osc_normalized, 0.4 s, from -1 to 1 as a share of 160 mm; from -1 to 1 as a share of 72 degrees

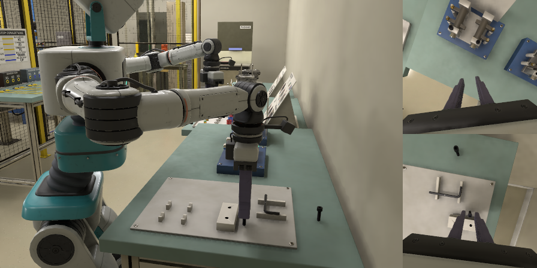R 412 -390 898, 0 -1 -100, -34 -94 1, 28. L 471 294 975, 0 0 -100, 24 -97 0, 34. Base. Camera 194 -1075 1282, 16 95 -28, 99 -17 0

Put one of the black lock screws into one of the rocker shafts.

[-0.001, -0.001, -0.002, 0.000, -0.001, 0.000, 1.00, 0.000, 0.000, 0.000, 0.000, 0.000, 0.000, 0.47, 0.000, 0.000, 0.000]
